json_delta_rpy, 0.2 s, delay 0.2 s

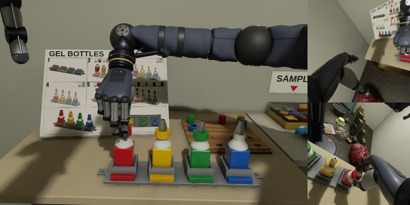R 585 -15 123, 0 0 -100, -58 81 0, 29, tips 15 25 124, 24 69 125, 7 69 125, -10 41 63, -21 40 57. L 523 228 323, 0 0 -100, -100 0 0, 96, tips 15 12 123, 21 -106 124, 4 -106 125, -13 -107 122, -28 -104 102. Base. Camera 201 323 351, 62 -72 -31, -75 -66 2

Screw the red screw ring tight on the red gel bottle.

{"right": {"position": {"x": -0.7, "y": 0.9, "z": -0.2}, "rotation": {"roll": 0.2, "pitch": 0.2, "yaw": -20.0}, "grip": 0.14, "ring": {"ring_x": 0.0, "ring_y": -0.1, "ring_z": -1.4}, "little": {"little_x": -0.7, "little_y": 0.0, "little_z": -1.2}}}
